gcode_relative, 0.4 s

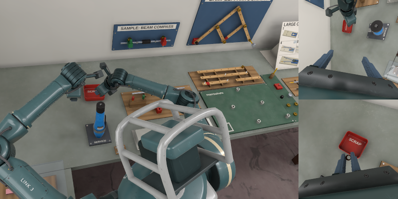R 658 -112 87, 50 18 -85, 37 -93 2, 16. L 542 53 305, 51 -19 -84, -77 33 -55, 90. Base. Camera -164 316 1112, 49 -45 -74, -52 -84 17

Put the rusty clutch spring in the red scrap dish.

T1 G91 G1 X46.0 Y1.7 Z-8.7 A2.5 B-2.6 C-10.2 S0.0
